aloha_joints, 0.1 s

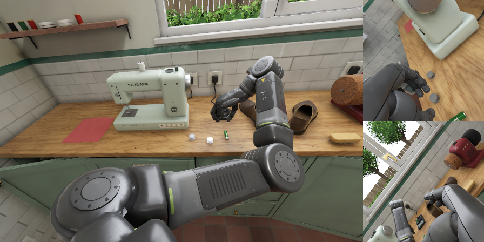R joints 52 42 -13 121 -90 55 -97, 453 -97 1165, -13 99 -5, 99 13 -5, 96, tips 15 -12 123, 21 106 124, 4 106 125, -13 107 122, -28 104 102. L joints 81 -21 52 70 -109 -115 76, 495 367 949, -10 1 -99, 71 -70 -8, 27, tips 15 -26 124, 24 -68 125, 7 -68 125, -10 -40 66, -21 -39 60. Torso joints 219. Camera 104 70 1318, 43 67 -61, 80 -60 -9
[1.417, -0.360, 0.905, 1.218, -1.903, -2.012, 1.329, 0.29, 0.015, -0.026, 0.124, 0.024, -0.068, 0.125, 0.007, -0.068, 0.125, -0.010, -0.040, 0.066, -0.021, -0.039, 0.060, 0.912, 0.740, -0.229, 2.107, -1.574, 0.964, -1.698, 1.00, 0.015, -0.012, 0.123, 0.021, 0.106, 0.124, 0.004, 0.106, 0.125, -0.013, 0.107, 0.122, -0.028, 0.104, 0.102, 0.219]

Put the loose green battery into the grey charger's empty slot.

[1.516, -0.333, 1.137, 1.019, -1.996, -2.012, 1.425, 0.29, 0.015, -0.026, 0.124, 0.024, -0.068, 0.125, 0.007, -0.068, 0.125, -0.010, -0.040, 0.066, -0.021, -0.039, 0.060, 0.912, 0.741, -0.229, 2.108, -1.574, 0.964, -1.699, 1.00, 0.015, -0.012, 0.123, 0.021, 0.106, 0.124, 0.004, 0.106, 0.125, -0.013, 0.107, 0.122, -0.028, 0.104, 0.102, 0.219]
